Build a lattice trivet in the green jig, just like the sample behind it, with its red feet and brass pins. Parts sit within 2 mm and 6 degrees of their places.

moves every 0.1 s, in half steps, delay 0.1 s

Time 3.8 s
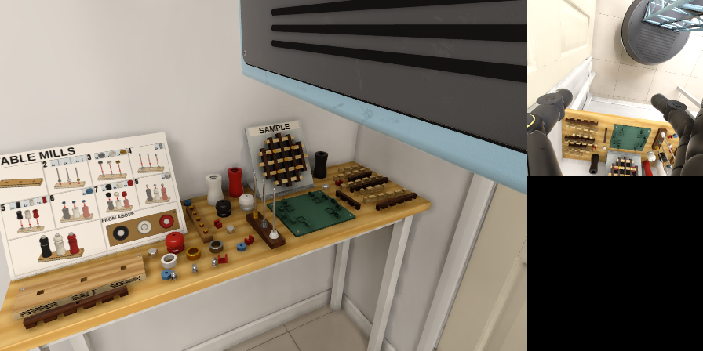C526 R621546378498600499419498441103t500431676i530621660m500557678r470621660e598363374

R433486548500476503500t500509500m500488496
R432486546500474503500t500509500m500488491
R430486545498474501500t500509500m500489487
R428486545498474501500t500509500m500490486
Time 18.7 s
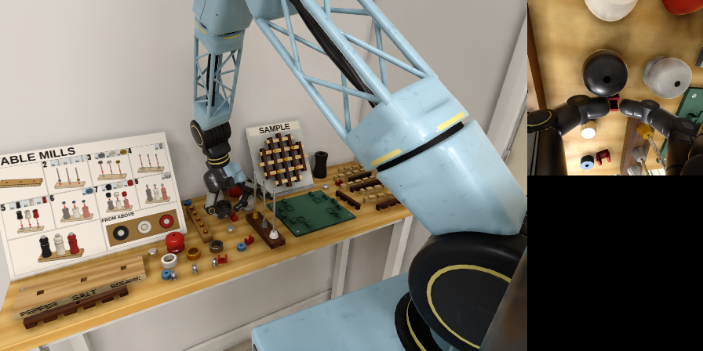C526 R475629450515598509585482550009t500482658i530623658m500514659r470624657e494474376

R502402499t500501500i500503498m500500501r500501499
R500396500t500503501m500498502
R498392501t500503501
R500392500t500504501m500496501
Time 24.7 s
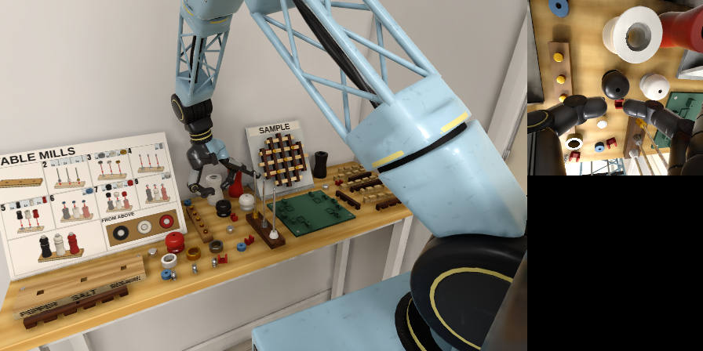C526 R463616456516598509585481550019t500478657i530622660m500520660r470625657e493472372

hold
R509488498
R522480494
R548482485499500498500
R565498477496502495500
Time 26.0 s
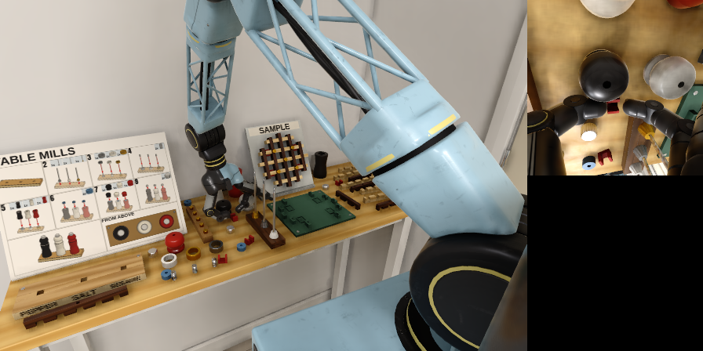C526 R475634449522597506585478548019t500478657i530622660m500520660r470625657e490478377

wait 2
Rt500502500i500503497m500499500
Rt500505500m500495500
R500500500
Rm500495500
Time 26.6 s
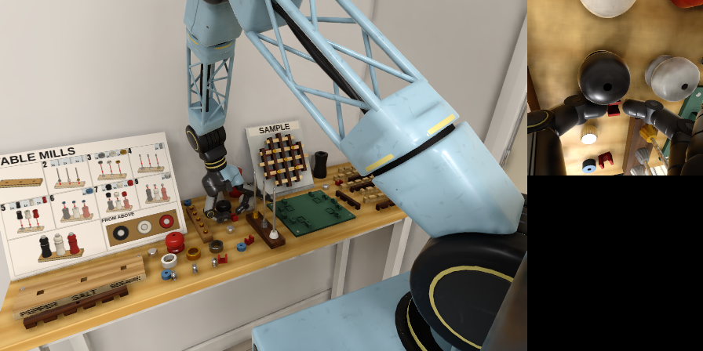C526 R475634450521598506585478548016t500479657i530621660m500519660r470625657e490478377

Rt500499500m500499500
Rt500500499i500503498m500497498r500498502
Rt500502498i500499501m500494496r500493506
Rt500504498i500494504m500492496
Ri500492506r500492506
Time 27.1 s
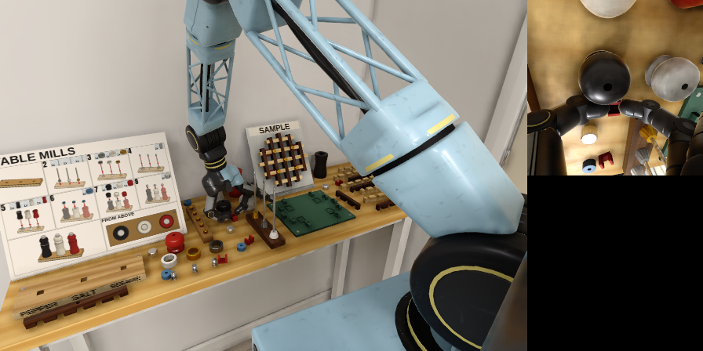C526 R475634450521598506585478548011t500481657i530622659m500515659r470623658e490478377

Rt500505498i500492506m500494498r500492506
Ri500492505m500494498r500492506
Ri500492505m500493498r500492505
Rt500506497i500492505r500492505
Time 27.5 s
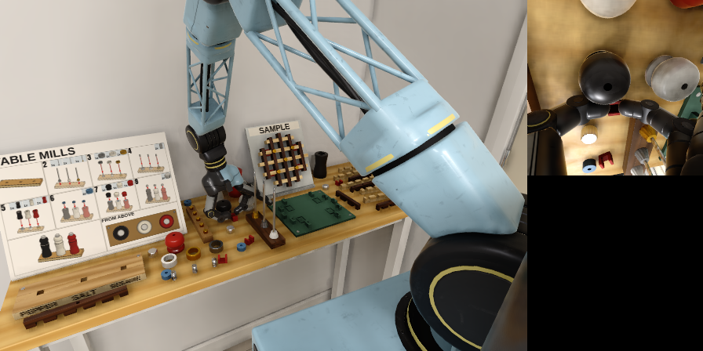C526 R475634450521598506585478548010t500481658i530611667m500514659r470612667e490478377

Ri500492505r500492505
Ri500492505r500492505
Ri500492504r500492505
hold
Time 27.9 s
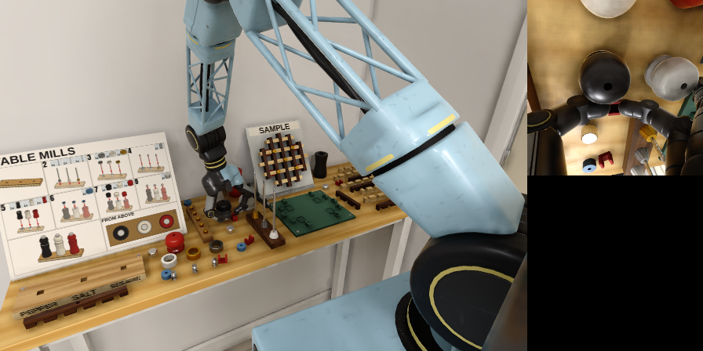C526 R475634450521598506585478547010t500482658i530602673m500514659r470603673e490478377

Ri500495502r500496502
Ri500495502
Ri500506497r500504498
Ri500506497r500506497
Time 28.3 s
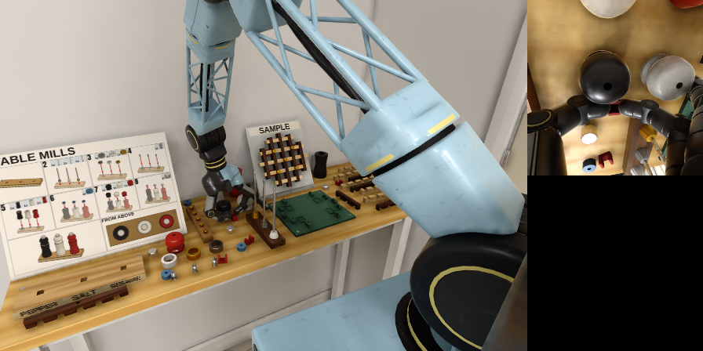C526 R475634450521598506585478547009t500482658i530597675m500514659r470598675e490478377

Rr500506497
Ri500506497r500506497
Ri500506497r500506496
Ri500506496r500506496
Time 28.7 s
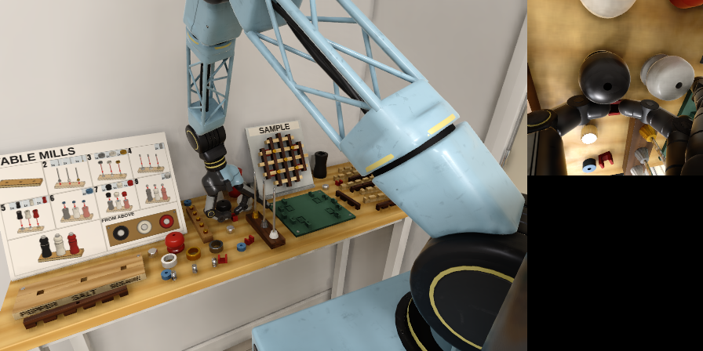C526 R475634450521598506585478547009t500482657i530606671m500514659r470607671e490478377

Ri500506496r500506496
Ri500506496r500506496
hold
hold
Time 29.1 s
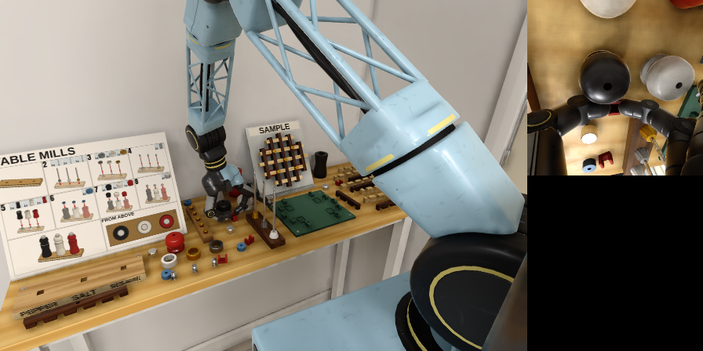C526 R475634450521598506585478547009t500482657i530613666m500514659r470613667e490478377

R502488499
R502470499
R500442500
R500420500
R500404500
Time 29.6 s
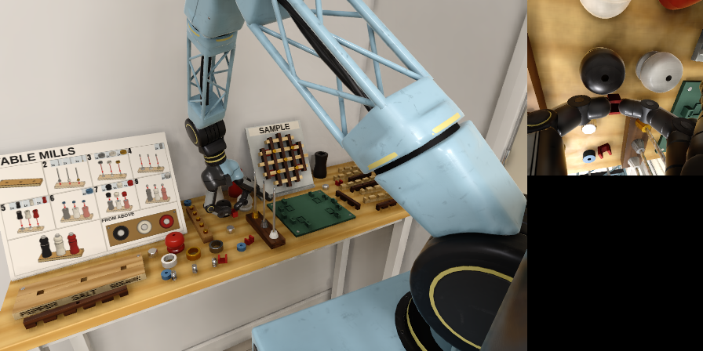C526 R475625450521598506585478547009t500482657i530613666m500515660r470614666e493471372

R500396500
R500392500
R500392500
R506392500
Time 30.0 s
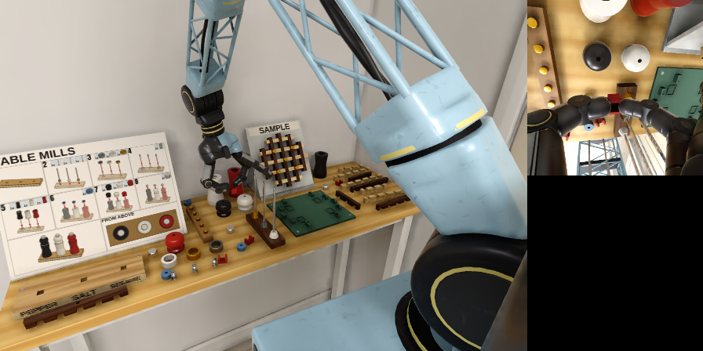C526 R475603449521598507585479547009t500483657i530613666m500515660r470614666e501461364

R515400502
R548426506499502498500
R582456508
R604480510
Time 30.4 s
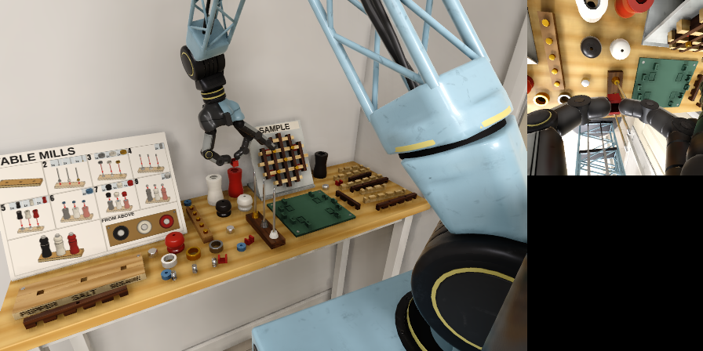C526 R479586450521598507586478547009t500482657i530613666m500515660r470614666e508455359

R608492512
R608498512499502498500
R608500512
R608502512500502500500
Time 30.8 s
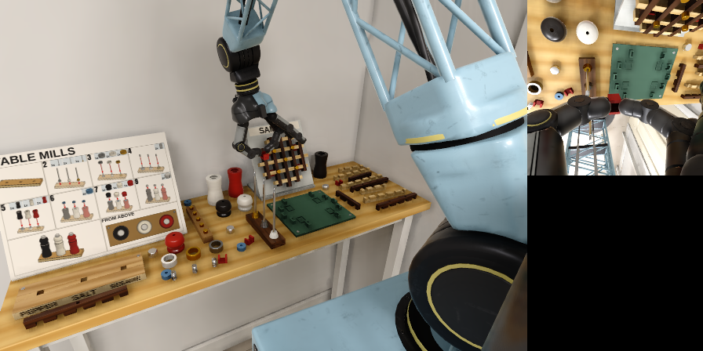C526 R504583453521598506586479546009t500482657i530613666m500515660r470614666e520449358

R607506510500502500500
R604516510
R603528511502502499500
R596544509502504499500
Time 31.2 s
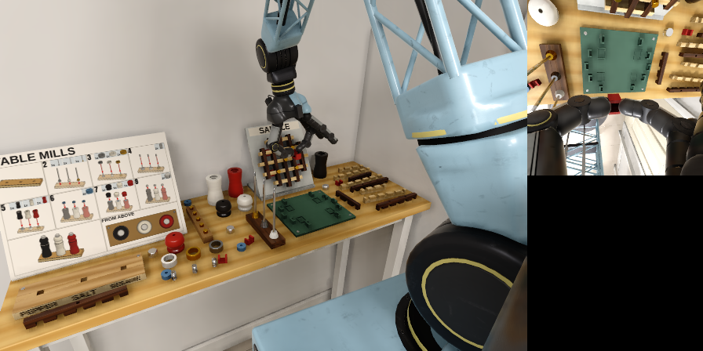C526 R526585455521598505586479546009t500482657i530613666m500515660r470614666e527448361

R587560509
R572578506
R559588507502502499500e505532557
R542596503
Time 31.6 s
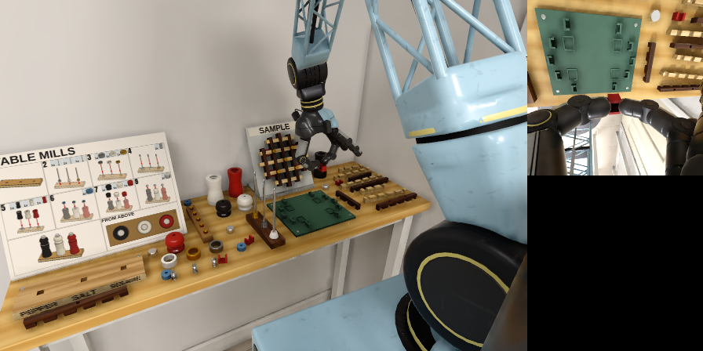C526 R542597457521598505587479544009t500483657i530613666m500515660r470614666e529451368

R530600503500502500500
R515598502
R511588501
R504566499
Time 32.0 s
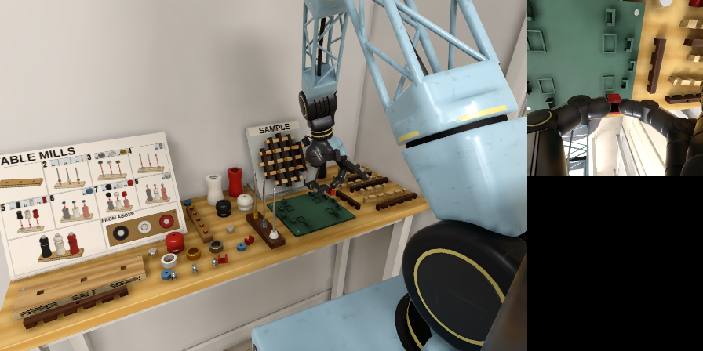C526 R550620458522598504588479543009t500483657i530613666m500515660r470614666e527463385

R502542499
R500520500
hold
hold
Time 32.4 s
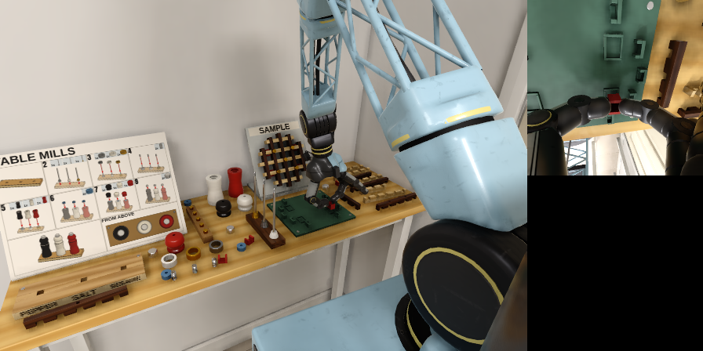C526 R550628458522598504588479543009t500483657i530613666m500515660r470614666e526466388

hold
R499500498
R497502500
hold
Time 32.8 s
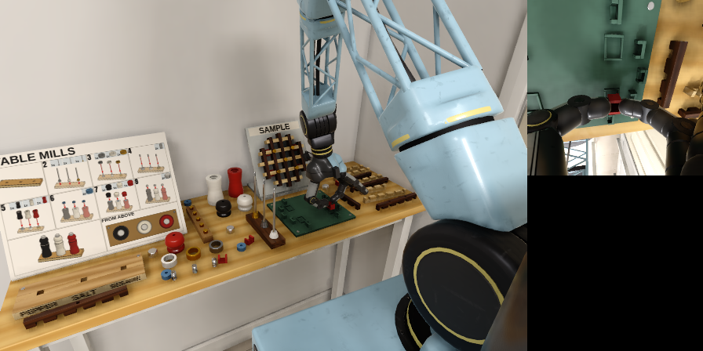C526 R550628458521598505588479543009t500483657i530613666m500515660r470614666e525466388

R498504501
R500506500501500502500
R500508500
R502508499
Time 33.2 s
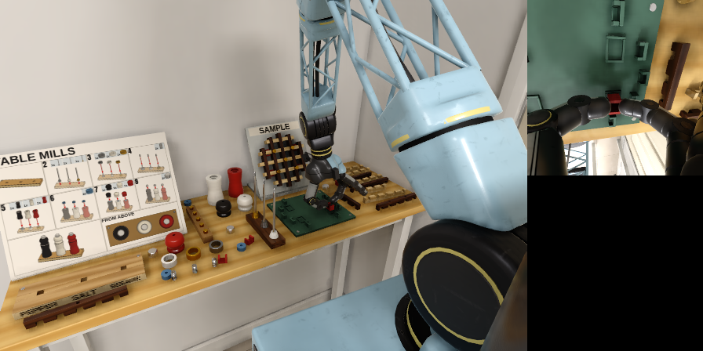C526 R550630458521598505588479543009t500483657i530613666m500515660r470614666e526467389

R500508500
R500506500
R500500500
hold
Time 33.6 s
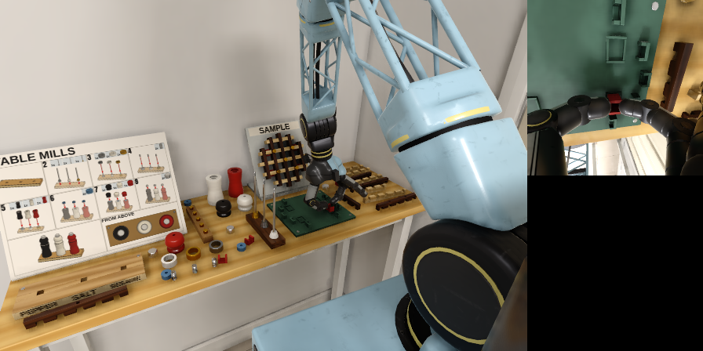C526 R550630458521598505588479543009t500483657i530613666m500515660r470614666e525467389

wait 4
Rt500504498i500505496m500494497r500505496
R502500499t500502499i500502499m500497499r500502499
Rt500499500i500499501m500501500r500499501
Ri500497502r500497502
Rt500498500
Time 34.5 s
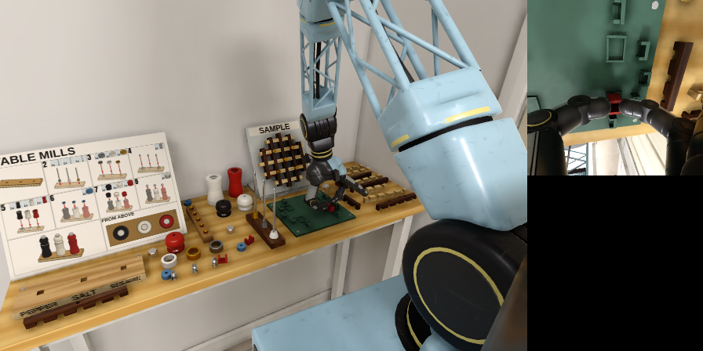C526 R550630457521598505588479543010t500482657i530614666m500515660r470614666e526467389

Rm500502500
Rt500497500m500503500
Rt500498500i500502499m500503500r500502499
Ri500506495r500506495
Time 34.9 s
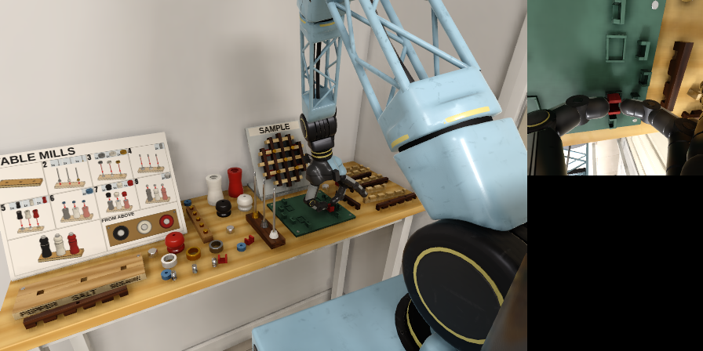C526 R550630457521598505588479543014t500480657i530613666m500517660r470613666e526467389

Ri500508494r500508494
Rt500500501i500508493r500508494
Ri500506495r500506495
Ri500504497r500503497
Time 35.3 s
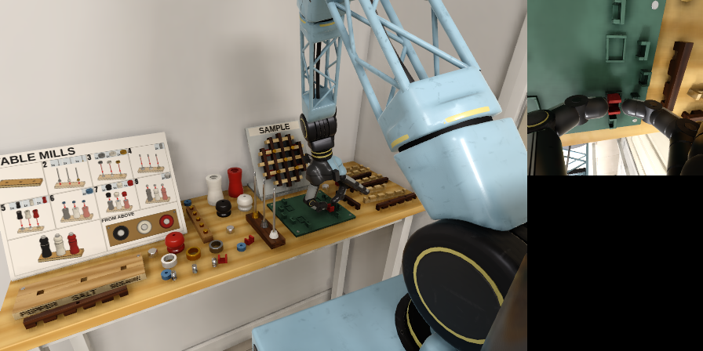C526 R550630457521598505588479543016t500479658i530622659m500519660r470623659e526467389

hold
Ri500501499r500503497
Rr500504496
R498500501
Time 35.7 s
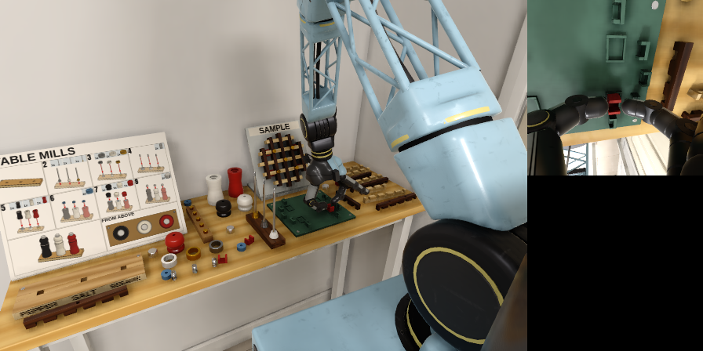C526 R550630457521598505588479543016t500479658i530624658m500519660r470621660e526467389

R498500501499502498500i500504496
R498502504i500505496r500505496
R498502504502502499500
Rr500503497
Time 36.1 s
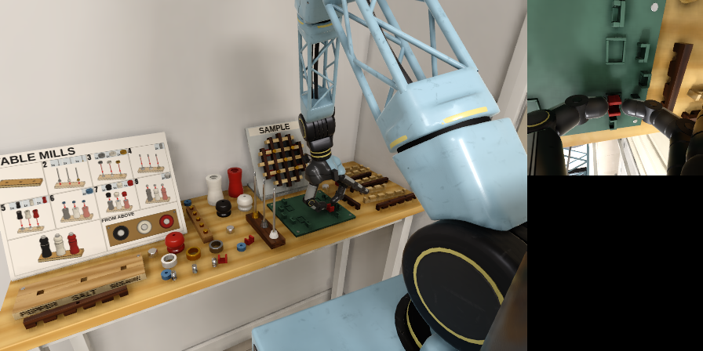C526 R549631458522597505588478542016t500479658i530624658m500519660r470624657e524468390

R500500500500502500500i500501499
R500500500
hold
Rt500501500m500498500
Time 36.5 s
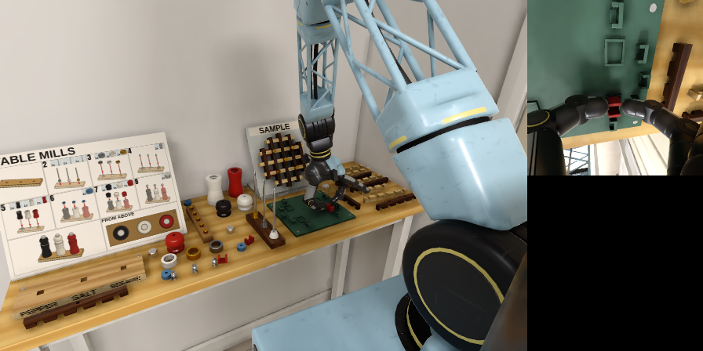C526 R549631458522597505588478541016t500479658i530625657m500519660r470625657e524468390

Rt500505500m500495500
Rm500495500
Rm500494500
Rt500500499i500499501m500497498r500499501
Rt500502498i500496503m500494496r500495504
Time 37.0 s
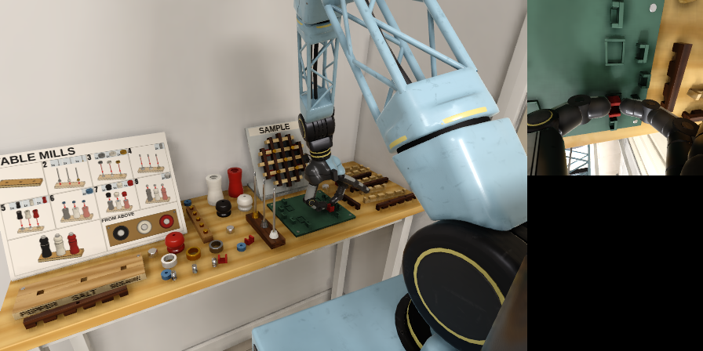C526 R549630458522597505588478541011t500482659i530625657m500516661r470625657e524468390

Rt500504496i500493506m500491494r500493506
Rt500503497i500493506m500495497r500493506
Rt500503498i500492506r500492506
Ri500492506r500492506
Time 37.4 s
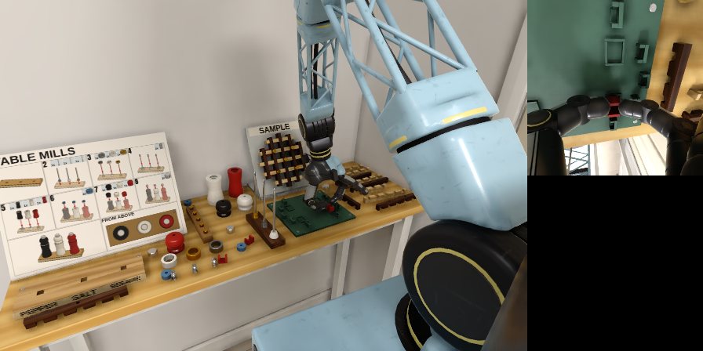C526 R549630458522597505588478541010t500482658i530617663m500514659r470617663e524468390

Rt500504498i500492506m500495498r500492506
Rt500505498i500492505m500493498r500492505
Rt500506497i500492505m500493497r500492505
Ri500493504r500492505
